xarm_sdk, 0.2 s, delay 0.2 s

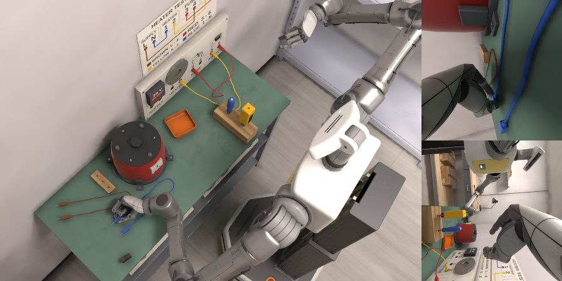R 439 -396 371, 61 54 -57, -45 84 32, 19, tips 15 26 134, 17 76 135, 7 47 80, -10 43 71. L 596 456 13, 20 80 -57, -98 21 -5, 0, tips 17 -38 134, 17 -61 135, 7 -47 75, -11 -44 67. Base. Camera 135 641 1755, 19 -36 -92, -81 -58 6
right.set_servo_cartesian([438.6, -396.0, 371.3, 150.9, 48.9, -174.7])
right.set_gripper_position(155)
right.move_thumb(14.6, 26.1, 133.7)
right.move_index(16.6, 75.5, 135.2)
right.move_middle(7.2, 46.8, 79.7)
right.move_ring(-10.4, 43.2, 71.1)
left.set_servo_cartesian([595.9, 455.9, 13.0, -175.1, 54.9, -97.9])
left.set_gripper_position(0)
left.move_thumb(16.6, -38.2, 133.6)
left.move_index(17.4, -60.6, 135.1)
left.move_middle(6.7, -47.1, 75.4)
left.move_ring(-10.7, -43.9, 67.1)
base.move(0.0, 0.0, 0.0)

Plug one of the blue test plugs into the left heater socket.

right.set_servo_cartesian([438.5, -396.1, 371.3, 150.9, 48.9, -174.7])
right.set_gripper_position(158)
right.move_thumb(14.9, 25.4, 133.6)
right.move_index(15.8, 75.1, 135.0)
right.move_middle(7.1, 46.9, 79.9)
right.move_ring(-10.4, 43.2, 71.2)
left.set_servo_cartesian([577.5, 422.3, 37.7, -175.2, 54.9, -102.7])
left.set_gripper_position(2)
left.move_thumb(18.6, -57.2, 127.7)
left.move_index(21.4, -41.6, 127.1)
left.move_middle(6.7, -47.0, 70.7)
left.move_ring(-10.7, -45.0, 63.0)
